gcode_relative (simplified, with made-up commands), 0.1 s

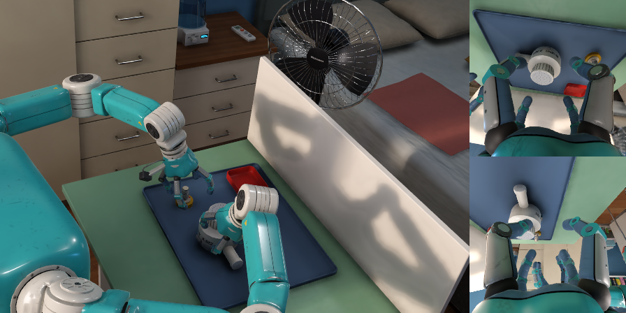R 468 -147 978, 6 50 -86, -63 69 35, 64, tips 0 -39 123, 38 0 123, 0 38 123, -38 0 123. L 482 2 986, 29 -16 -94, -60 74 -31, 86, tips 0 50 124, 50 0 123, 0 -50 123, -50 0 123. Base. Camera -216 -910 2002, 53 58 -62, 79 -60 12

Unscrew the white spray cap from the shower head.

T1 G91 G1 X1.5 Y-0.3 Z-0.5 A0.0 B0.0 C0.0 S64.0
T2 G91 G1 X1.0 Y0.0 Z-0.6 A0.0 B0.0 C0.0 S86.3
M100 (base) 7.1 1.8 -2.1
